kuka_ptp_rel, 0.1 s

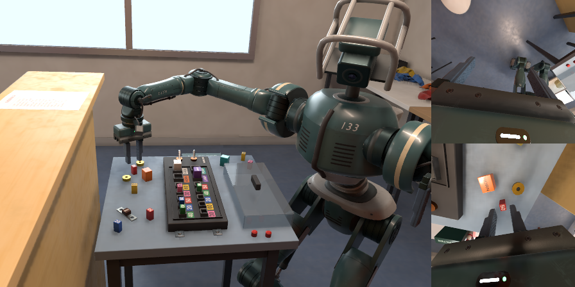R joints 110 69 -110 81 -83 90 -76, 472 -474 59, 0 0 -100, 100 -6 0, 29. L joints -11 126 26 92 126 -99 16, 392 408 261, 0 0 -100, 0 -100 0, 110. Torso joints 254. Base. Camera 1020 497 620, -62 -66 -41, -75 66 6

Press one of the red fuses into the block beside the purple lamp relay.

R: PTP_REL {A1 0.01, A2 -0.08, A3 0.02, A4 -0.20, A5 0.11, A6 0.13, A7 -0.28}
